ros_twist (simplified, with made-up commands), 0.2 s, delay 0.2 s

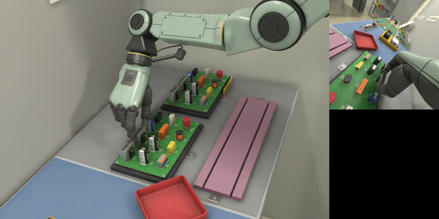R 656 59 59, 0 0 -100, -5 100 0, 24, tips 20 26 149, 20 83 150, 8 54 76, -14 51 67. Base. Camera 217 639 603, 43 -71 -56, -87 -48 -7

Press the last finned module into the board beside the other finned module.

twist: {linear: {x: -0.001, y: -0.004, z: 0.011}, angular: {x: 0.00, y: 0.00, z: 0.00}}
gripper: {position: 0.026}
thumb: {thumb_x: -0.005, thumb_y: -0.007, thumb_z: -0.001}
index: {index_x: -0.005, index_y: 0.006, index_z: 0.000}
middle: {middle_x: 0.000, middle_y: 0.000, middle_z: 0.000}
ring: {ring_x: 0.000, ring_y: 0.000, ring_z: 0.000}
cmd_vel: {linear: {x: 0.000, y: 0.000}, angular: {z: 0.00}}
